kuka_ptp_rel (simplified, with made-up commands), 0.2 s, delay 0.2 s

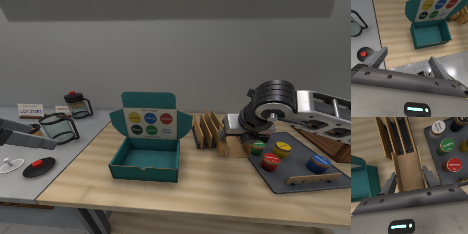R joints 85 56 -73 125 -116 92 71, 462 -214 145, 53 -6 -84, -9 -100 1, 64. L joints 25 77 13 130 -84 88 13, 380 294 237, 55 -32 -77, -50 -86 0, 110. Torso joints 317. Base. Camera 131 -5 416, 87 -5 -49, -5 -100 0

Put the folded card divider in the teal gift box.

R: PTP_REL {A1 1.13, A2 -10.23, A3 -1.63, A4 -3.57, A5 -1.06, A6 3.73, A7 6.45}
R: GRIP(62.0)
L: PTP_REL {A1 0.17, A2 0.13, A3 -0.15, A4 -0.04, A5 0.10, A6 -0.07, A7 0.02}
